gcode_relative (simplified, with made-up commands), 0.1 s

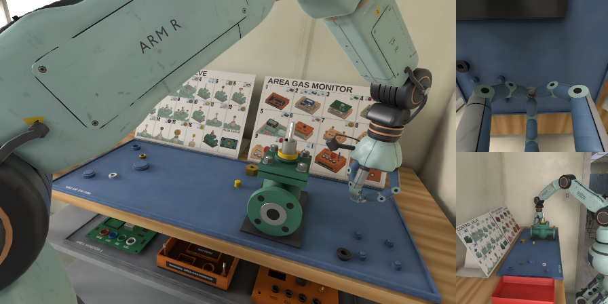R 464 -372 925, 0 0 -100, 87 -50 0, 14, tips 0 -16 133, 13 7 133, -13 7 133. Base. Camera -106 -242 1238, 86 30 -41, 36 -93 6

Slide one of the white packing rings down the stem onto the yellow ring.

G91 G1 X-2.2 Y8.3 Z21.1 A0.0 B0.0 C0.0 S0.0
